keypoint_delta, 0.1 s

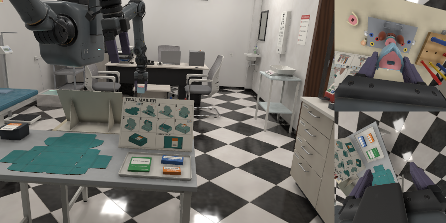R -152 100 984, 17 97 16, -21 19 -96, 94. L -173 448 2064, 0 100 0, 100 0 -5, 59. Base. Camera 681, 1 28 96, 100 -4 0

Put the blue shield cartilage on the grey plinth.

L500507501490500499510500498 B500500500
